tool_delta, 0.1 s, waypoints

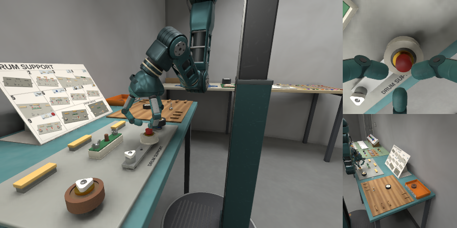R -71 169 456, -1 100 -2, 100 1 -1, 31, tips 0 -24 136, 21 12 136, -20 12 136. Base. Camera 234, 0 28 96, 100 1 0

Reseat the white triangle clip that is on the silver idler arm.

R479495496499501483501t500499501i500500500m500500500 B500500500
